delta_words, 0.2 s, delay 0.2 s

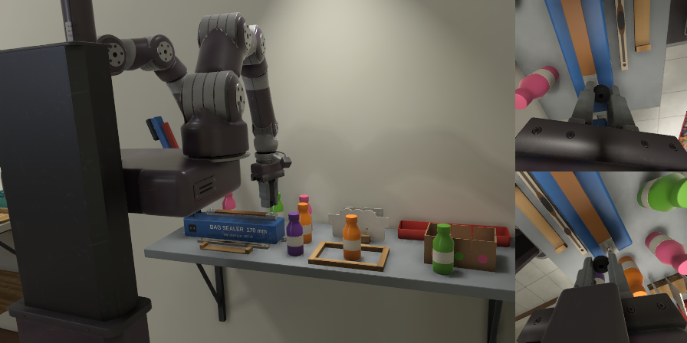R 14 347 1259, 0 100 0, 69 0 72, 23. L -180 347 1341, 0 100 0, -69 0 -72, 23. Base. Camera 472, -1 20 98, 100 6 0

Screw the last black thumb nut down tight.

R right 3 up 6 away 10 ccw 48 close 6 L right 5 up 6 away 9 ccw 48 close 6
